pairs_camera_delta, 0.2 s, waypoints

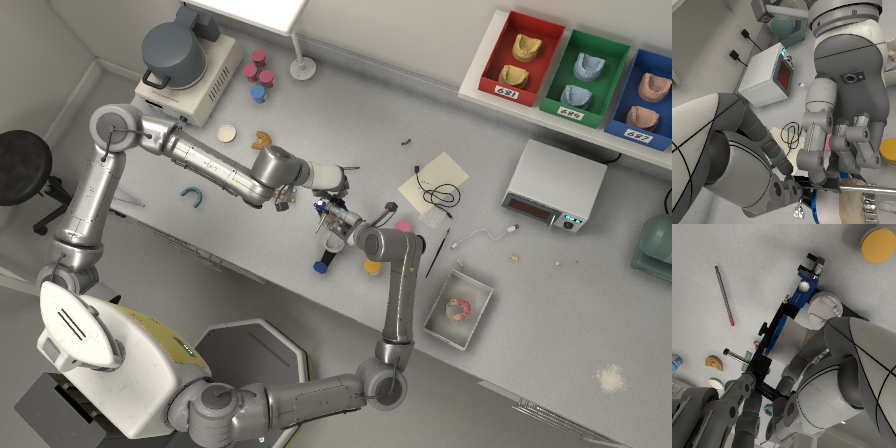R -21 -41 1426, -77 -55 33, 16 33 93, 0, tips 18 41 122, 21 60 124, 7 49 67, -11 47 60. L -5 -72 1419, 13 28 95, -99 13 10, 1, tips 16 -38 135, 17 -64 136, 7 -47 80, -11 -44 71. Base. Camera 1599, -12 -30 -95

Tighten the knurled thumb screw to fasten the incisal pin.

R: position x=+1 y=-1 z=+1 rotation rx=-0.2 ry=+0.1 rz=+0.0 grip=+1 thumb thumb_x=+10 thumb_y=+19 thumb_z=-10 index index_x=+1 index_y=-17 index_z=-10 middle middle_x=+0 middle_y=+0 middle_z=+0 ring ring_x=+0 ring_y=+0 ring_z=+0 | L: position x=+0 y=+0 z=+1 rotation rx=+0.6 ry=+1.6 rz=+5.2 grip=-1 thumb thumb_x=+0 thumb_y=-4 thumb_z=-2 index index_x=+1 index_y=+6 index_z=-2 middle middle_x=+0 middle_y=+0 middle_z=-1 ring ring_x=+0 ring_y=+0 ring_z=+0 | base forward=+0 left=+1 turn_left=+0.0
